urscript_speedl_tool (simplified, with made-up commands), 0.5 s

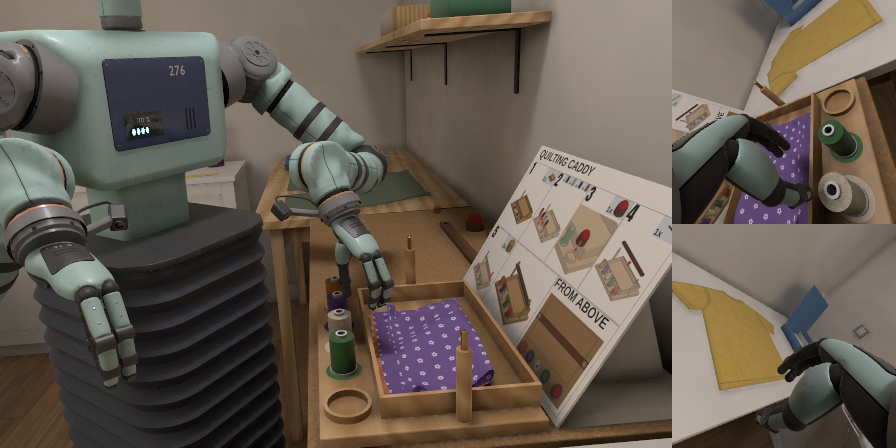R -207 229 392, 17 97 -20, 62 -26 -74, 45, tips 13 10 105, 18 68 105, 3 68 105. L 15 318 696, -1 100 -2, -64 1 77, 46, tips 13 -10 105, 17 -68 105, 4 -69 105. Base. Camera 424, -2 29 96, 100 7 0

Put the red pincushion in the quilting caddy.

right: speedl(in_tool([0.001, 0.000, -0.001, 0.00, 0.00, 0.00]), a=5)
right: rq_move(112)
right: set_thumb([0.000, 0.000, 0.000])
right: set_index([0.000, 0.000, 0.000])
right: set_middle([0.000, 0.000, 0.000])
left: speedl(in_tool([-0.218, 0.083, -0.006, 0.00, -0.01, -0.55]), a=5)
left: rq_move(95)
left: set_thumb([0.000, 0.004, 0.000])
left: set_index([0.000, -0.004, 0.000])
left: set_middle([0.000, -0.003, 0.000])
set_base([0.000, 0.000, 0.000])
